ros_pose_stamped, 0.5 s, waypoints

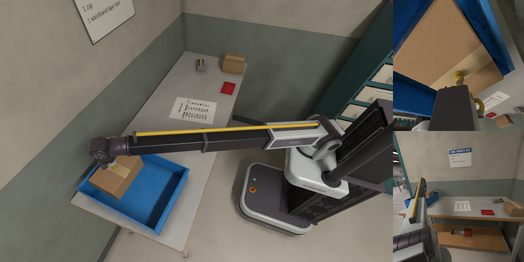R 935 510 159, 10 -6 -99, 84 -53 12, 0. Camera 446 760 943, 21 -58 -79, -94 -34 0
pose: {position: {x: 0.9348, y: 0.5104, z: 0.1593}, orientation: {x: 0.873, y: 0.484, z: 0.027, w: 0.052}}
gripper: {position: 0.0000}

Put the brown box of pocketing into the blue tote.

pose: {position: {x: 0.9344, y: 0.5093, z: 0.0945}, orientation: {x: 0.873, y: 0.484, z: 0.028, w: 0.052}}
